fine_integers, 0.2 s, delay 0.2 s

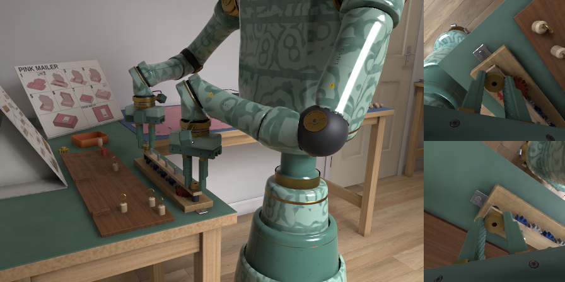R 338 -311 62, 0 0 -100, -71 70 0, 26. L 336 36 61, 0 -1 -100, 61 -79 0, 25. Base. Camera 694 790 403, -45 -85 -28, -88 47 1
33847,-31073,6210,12158,-28939,0,2551,33580,3564,6106,29669,10169,-55,2524,0,0,0

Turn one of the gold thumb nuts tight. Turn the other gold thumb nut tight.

33837,-31015,6172,-1930,-31325,-20,25,33604,3546,6172,31118,-4096,100,26,-1,1,0
